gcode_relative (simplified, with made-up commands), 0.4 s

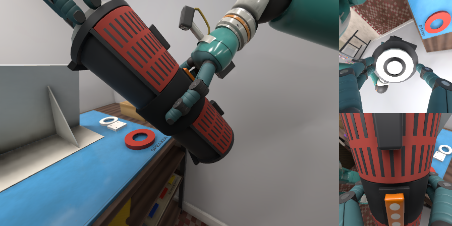R 412 -47 1008, -1 70 -72, 100 0 -1, 104, tips 0 -61 146, 12 60 147, -12 60 147. L 414 63 1122, 0 -70 -71, 96 21 -21, 90, tips 0 54 146, 12 -53 146, -12 -54 147. Base. Head -9 23. Camera 200 -15 1074, 91 -15 -39, -16 -99 0

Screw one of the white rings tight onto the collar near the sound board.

T1 G91 G1 X0.0 Y0.0 Z0.0 A0.0 B0.0 C0.0 S89.1
T2 G91 G1 X-0.5 Y-2.9 Z-2.2 A0.0 B3.0 C2.8 S83.1
T2 M100 (thumb) 0.0 -4.7 0.1
T2 M100 (index) 0.0 5.6 -0.1
T2 M100 (middle) 0.0 3.5 -0.1
